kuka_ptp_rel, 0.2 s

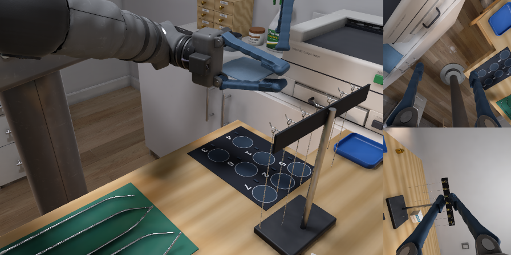R joints 97 -6 -112 104 58 -134 75, 584 127 240, 100 2 -1, 1 0 100, 13. L joints 89 78 -73 106 143 -133 103, 445 466 189, 0 0 -100, 44 -90 0, 124. Camera 786 -373 477, -51 67 -54, 80 60 -1

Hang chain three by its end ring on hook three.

R: PTP_REL {A1 0.41, A2 -0.21, A3 -0.26, A4 0.12, A5 0.63, A6 -0.18, A7 0.58}
